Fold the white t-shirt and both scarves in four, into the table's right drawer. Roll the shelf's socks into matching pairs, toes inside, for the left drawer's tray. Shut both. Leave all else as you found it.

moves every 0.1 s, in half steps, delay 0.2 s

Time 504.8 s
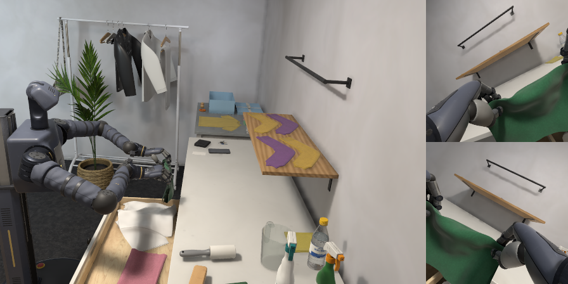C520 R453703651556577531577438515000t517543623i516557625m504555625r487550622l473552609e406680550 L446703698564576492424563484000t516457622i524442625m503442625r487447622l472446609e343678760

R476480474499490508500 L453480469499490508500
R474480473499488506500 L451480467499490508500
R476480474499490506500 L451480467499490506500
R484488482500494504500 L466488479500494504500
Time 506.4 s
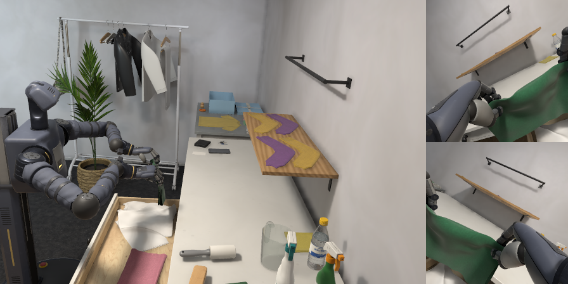C520 R447697627551581530581443516000t517542623i516557625m504555625r487550622l473552609e392674528 L437697675558581491419557484000t516457622i524442625m503442625r487447622l472446609e361677752

B500500429
B500500424
R498498498 L500498498 B500500422
B500500422
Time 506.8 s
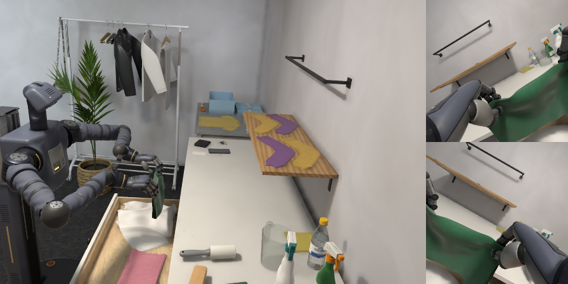C520 R443697597556581519582443498000t517543623i516557625m504555625r487550622l473552609e368674511 L444697646555581479418557502000t517457622i524442625m503442625r487447622l472446609e386677737

B500500424
B500500428
R500500502 B500500433
B500500441
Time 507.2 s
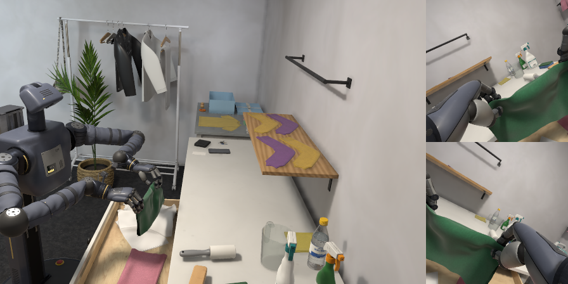C520 R432697565559581506580443480000t517543623i516557625m504555625r487550622l473552609e340674499 L444697613549581467420557520000t517457622i524442625m503442625r487447622l472446609e408677715

L500500502 B500500451
B500500462
R502498504 L500500504 B500500473
B500501485
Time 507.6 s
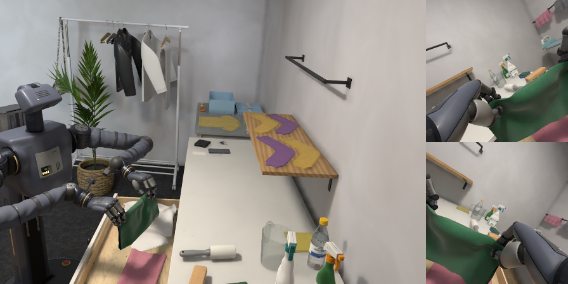C520 R421697546559581497576443468000t517543623i516557625m504555625r487550622l473552609e320674495 L440697591544581460424557532000t517457622i524442625m503442625r487447622l472446609e420677697

R502500504 L502500504
R502500502
hold
hold
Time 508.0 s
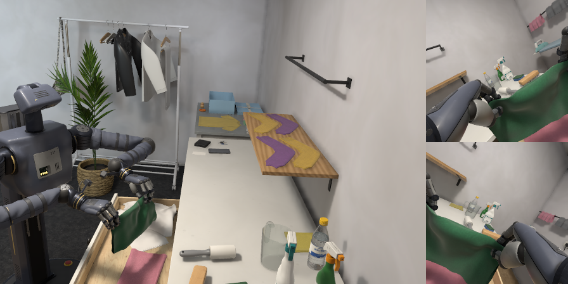C520 R419697543559581495575443466000t517543623i516557625m504555625r487550622l473552609e316674494 L439697587542581459425557534000t517457622i524442625m503442625r487447622l472446609e422677694

hold
B500500500
R507502491500498500500 L501502492500498500500
R523508470500492502500 L500506476500492502500
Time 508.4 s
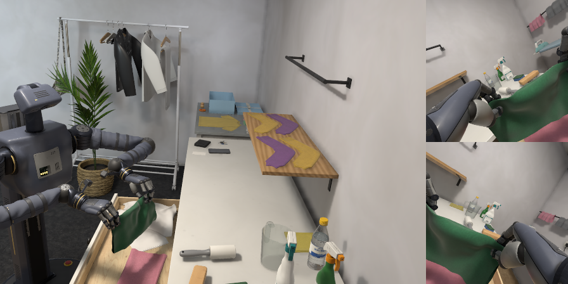C520 R419697543559581495575443466000t517543623i516557625m504555625r487550622l473552609e316674494 L439697587542581459425557534000t517457622i524442625m503442625r487447622l472446609e422677694

R535512451500486502500 L500512460500486502500
R537514447502484502500 L500514456502484502500
R535516449502484502500 L500514460502484502500
R535516455500484502500e492486495 L500514464500484502500
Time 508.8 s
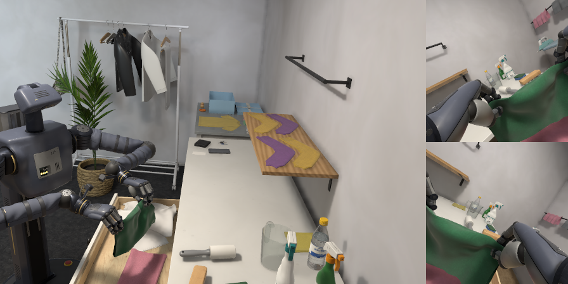C520 R425699535558582500578445472000t517543623i516557625m504555625r487550622l473552609e313673493 L439700580544581463422556528000t517457622i524442625m503442625r487447622l472446609e424681683

R530516459500486500500e494484495 L499518466500484502500
R528518463502486502500e500488498 L499518468500486500500
R526520464502484502500e506490501 L499518470500486500500
R523520470500484502500e508486501 L500520476502484502500
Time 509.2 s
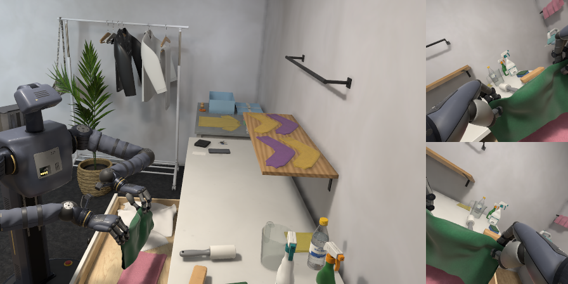C520 R432703526556583507582446481000t517543623i516557625m504555625r487550622l473552609e312670492 L439703573547582468418555519000t517457622i524442625m503442625r487447622l472446609e425685669

R518522476500486502500e508482501 L500522480502484502500
R514522481500486502500 L500522484500486502500
R510522485500486502500 L499522488500486502500
R507522491502486500500 L499522492500486502500
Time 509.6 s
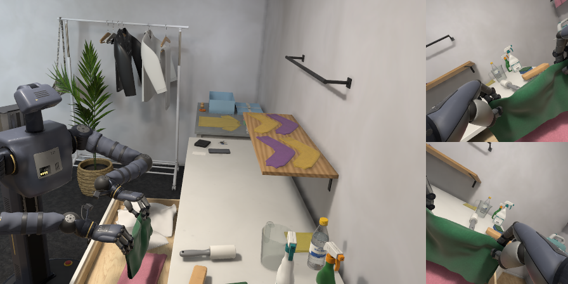C520 R436708520554583513584447490000t517543623i516557625m504555625r487550622l473552609e314667493 L439708568549583474416553510000t517457622i524442625m503442625r487447622l472446609e423688659

R505524494502490500500 L496524496500490502500e494508479
R500526498500494500500 L498526498500494500500
R498530500500496500500 L498528500500496500500
R500532500500496500500 L496532502500496500500
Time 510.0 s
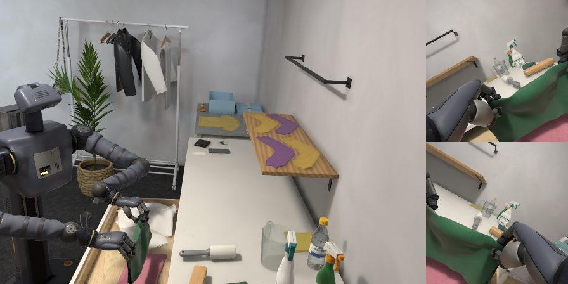C520 R437713519552583518585447497000t517543623i516557625m504555625r487550622l473552609e316665493 L439713567550583478415552503000t517457622i524442625m503442625r487447622l472446609e421690655

R500534500 L494534501500496500500
R500534502500498500500 L492534501
R500532500500496502500 L492532499500498500500
R500528500 L492528499500496500500
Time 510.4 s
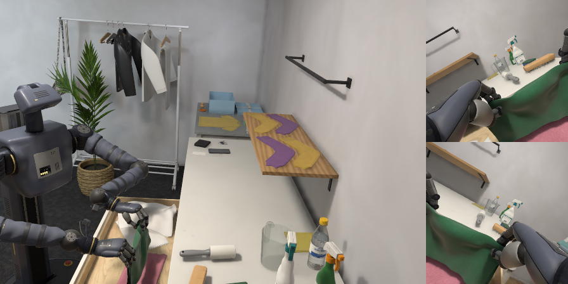C520 R437720519552583520585448498000t517543623i516557625m504555625r487550622l473552609e317670494 L438720568551584479415552501000t517457622i524442625m503442625r487447622l472446609e419694654

R498526500 L490526501500496502500e495508493
R492526499500500504500 L486524501500500504500
R486522499 L482522500499500506500
R482518500499500506500 L478520500499500506500
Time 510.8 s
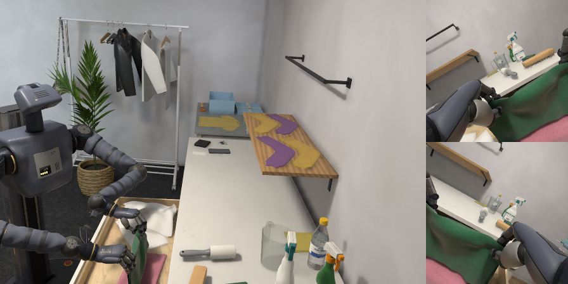C520 R436727519550584520586449500000t517543623i516557625m504555625r487550622l473552609e317673495 L436726567550584480414551500000t517457622i524442625m503442625r487447622l472446609e418697653

R476520502499500506500 L476518500501500506500
R472516499499500506500 L474518499
R468520499499498506500 L474520501499500506500
R470518499499498506500 L472520501499500506500
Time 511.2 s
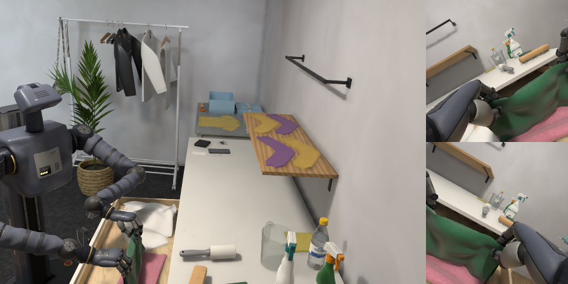C520 R431731519546586520588453500000t517543623i516557625m504555625r487550622l473552609e315673494 L430731567547586481412548500000t517457622i524442625m503442625r487447622l472446609e416700652

R472518501499500506500 L474518499499500506500
R474518501501500506500 L474520499499500506500
R474522499501500508500 L476520500499500508500
R476522500499500508500 L476520500501500508500e494508495
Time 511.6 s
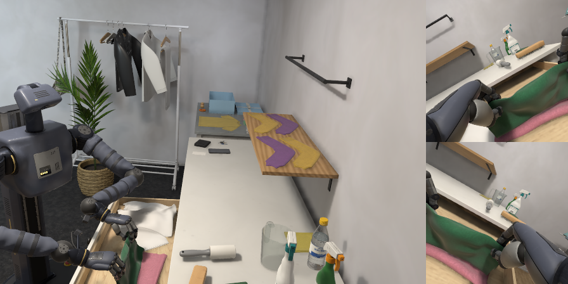C520 R425735519543588520590456500000t517543623i516557625m504555625r487550622l473552609e311673492 L424735567543588480410544500000t517457622i524442625m503442625r487447622l472446609e414704651

R476520500499500508500 L476520500501500508500
R476522500499500510500 L476522500499500508500
R476522500499500510500 L476522500499500510500
R478520500499500510500 L478522502499500510500
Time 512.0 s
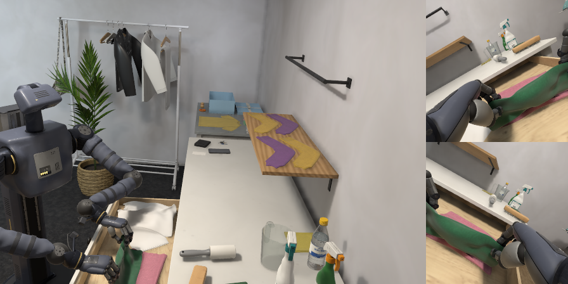C520 R419740519537591520593462500000t517543623i516557625m504555625r487550622l473552609e309671492 L419740567537591480408538500000t517457622i524442625m503442625r487447622l472446609e412706650

R478520500501500510500 L480520502501500510500
R480520500501500508500 L480520500501500508500
R482520500499500508500 L482520500499500508500
R482520500499500510500 L482518500499500508500
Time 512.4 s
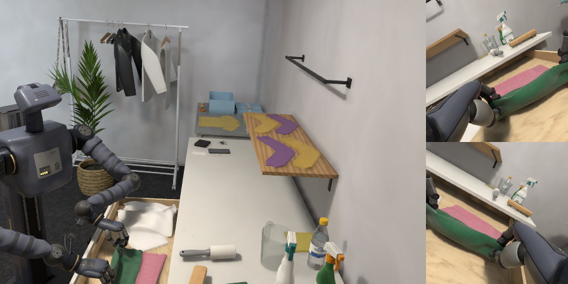C520 R414744519531593520595468500000t517543623i516557625m504555625r487550622l473552609e309669491 L414744567531593480405532500000t517457622i524442625m503442625r487447622l472446609e409709650

R484518502499500508500 L484518500499500508500
R484518500499500508500 L484520500499500508500
R484520500501500510500 L484520500501500510500e496504500
R486518501501500508500 L484518498501500510500
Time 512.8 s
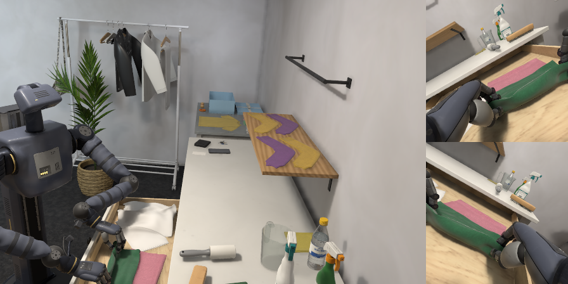C520 R410749519525595520597475500000t517543623i516557625m504555625r487550622l473552609e310667491 L410749568525595480403526500000t517457622i524442625m503442625r487447622l472446609e407712651

R488516501499500508500 L486516499499500508500
R488514501499500510500 L488514501499500508500
R494508501499500508500 L492510501499500508500
R496506500499500506500 L498506502499500506500
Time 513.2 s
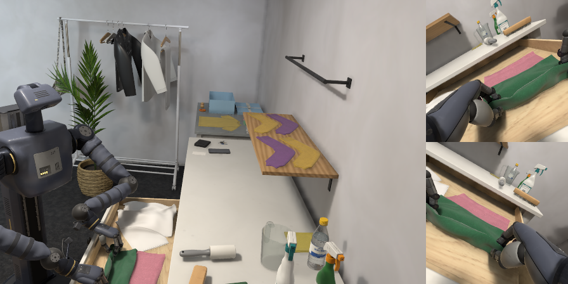C520 R407752519519596520598481500000t517543623i516557625m504555625r487550622l473552609e313664492 L407752567519596480402519500000t517457622i524442625m503442625r487447622l472446609e406713650

R498502500499500506500t502527486i504481492m500491496 L500502500499500506500t503475487i496518493m501509496r500501499
R500502500t501515493i504487495m500495497r500503500l500503500 Lt501486494i496512496m501506498r500498499l500498500
R502502500t498498500i503498499m500503500r500508500l499509500 L502500500t499503501i497502499m501500500r500494499l500493500
R502502500500500502500t495491501i499503499m500506500r500508500l500508500 L504500500502500502500t499510502i498498500m500497500r501492500l500494500
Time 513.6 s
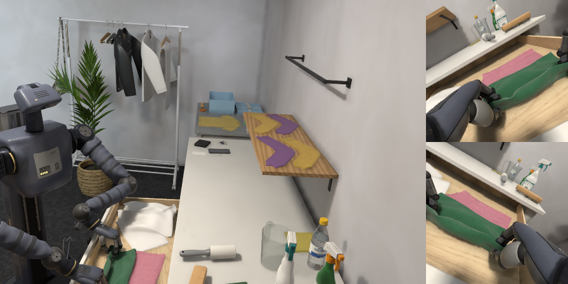C520 R407753519515597520599485500000t520542623i522557626m504555625r487551622l473552609e315661493 L407753567515597480401515500000t516457622i523442625m504442625r487447622l472445609e406713651

R504500500500500504500t495488502i500506500m500508501r500510500l500510500 Lt499514502i499494500m500494500r501491500l500493500
Rt496487501i500507500m500507500r500507500l500507500 L504498500500500502500t499513501l500494500
R504498500t499492501i500506500m500506500r500507500l500507500 Li500494500m500494500r500495500l500493500
R502498500502500502500 L502498500500500502500t500503500m500497500
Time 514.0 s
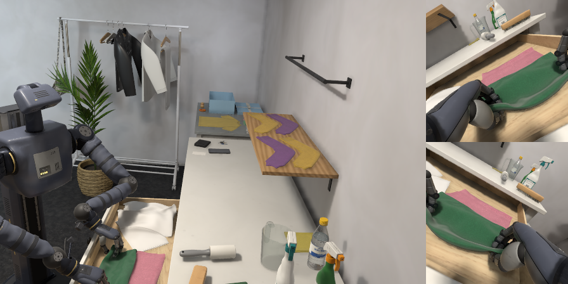C520 R407753519513597520599486500016t515531624i521562625m504562625r487561622l473563609e318659494 L407753567514597480401514500017t515469624i521438625m504437625r488437621l473437609e406713651

Rt501497500i500504500m500504500r500505500l500505500 L502500500500500504500t500503500i500496500m500496500r500496500l500495500
R502498500500500502500
R500498500500500504500t500496500i500504500m500504500r500505500l500505500 L500496502500500502500t500504500i500496500m500496500r500496500l500496500
R496492502500500504500 L494490499500500504500
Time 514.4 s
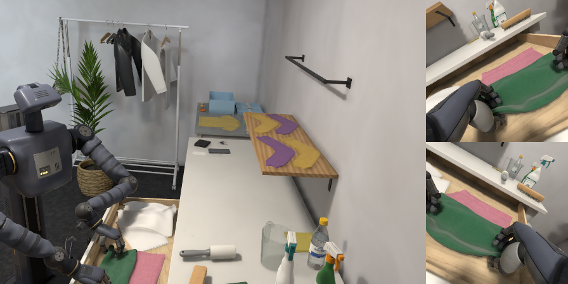C520 R408753519512597520599488500026t515526624i521567625m504567625r487567622l472569609e320657494 L408753567512597480401512500026t515474624i521433625m504433625r488433621l473431609e407713652

R494486501499500506500t500497500i500504500m500503500r500504500l500504500 L494486499499500506500t500503500i500496500m500497500r500496500l500496500
R494482501m500502500l500502500 L494484501m500498500
R498480500500500504500t500498500m500502500 L498480502500500502500m500498500
R498478500 L500476500500500502500
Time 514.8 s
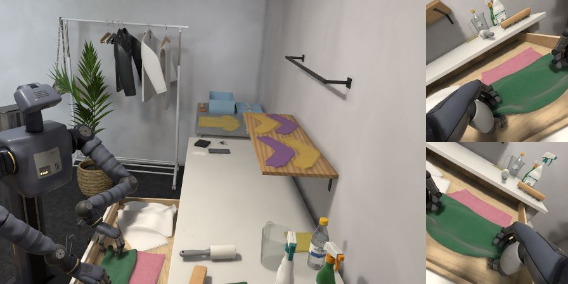C520 R407751519509598520600491500033t515523624i521571625m504571625r487572622l473574609e322652496 L406751567509598480400509500033t514477624i521429625m504429625r488429621l473426609e407713652

R500478500 L500480500t501501500
L500490500
hold
L500500500
